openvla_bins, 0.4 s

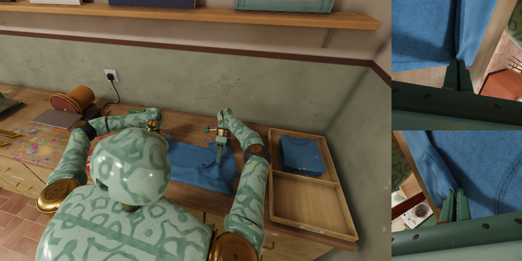R 108 144 870, -17 98 8, 23 -4 97, 4. L -223 142 885, -14 97 21, -26 17 -95, 2. Base. Camera 738, -1 -73 -68

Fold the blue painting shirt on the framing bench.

129 133 131 128 128 128 13 128 128 128 128 128 128 0 128 128 128
